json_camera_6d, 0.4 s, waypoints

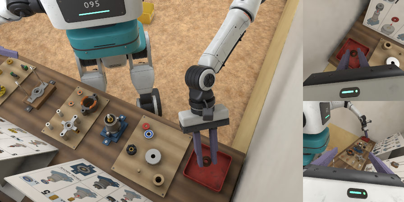R -444 -95 751, 95 22 23, -4 79 -62, 128. L 165 176 737, 15 91 38, -98 19 -6, 31. Camera 788, -6 -52 -85
{"right": {"position": [-0.444, -0.095, 0.751], "rotation": [0.313, -0.576, -0.755, -0.036, 0.787, -0.616], "gripper": 0.128}, "left": {"position": [0.165, 0.176, 0.737], "rotation": [0.128, 0.363, -0.923, -0.980, 0.191, -0.060], "gripper": 0.031}}

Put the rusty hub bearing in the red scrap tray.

{"right": {"position": [-0.444, -0.095, 0.751], "rotation": [0.312, -0.577, -0.755, -0.036, 0.787, -0.616], "gripper": 0.128}, "left": {"position": [0.173, 0.197, 0.766], "rotation": [0.139, 0.353, -0.925, -0.976, 0.207, -0.067], "gripper": 0.000}}
